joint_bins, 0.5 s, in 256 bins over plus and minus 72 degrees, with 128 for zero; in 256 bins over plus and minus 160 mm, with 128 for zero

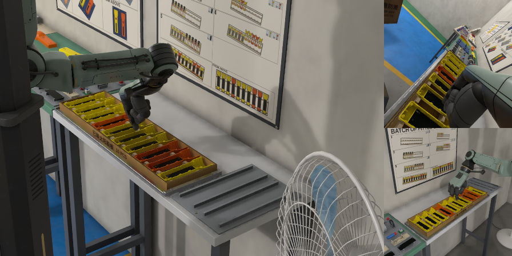R joints 44 -9 98 37 -92 -104, 375 -119 61, 9 -6 -99, 53 85 0, 0, tips 27 53 97, 23 60 150, 8 53 90, -14 48 80. Torso joints 829. Base. Camera -1048 -806 870, 83 31 -46, 36 -93 2

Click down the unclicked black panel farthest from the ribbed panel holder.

128 130 114 128 136 121 0 128 128 128 128 128 128 128 128 128 128 128 128 128 128 128 128
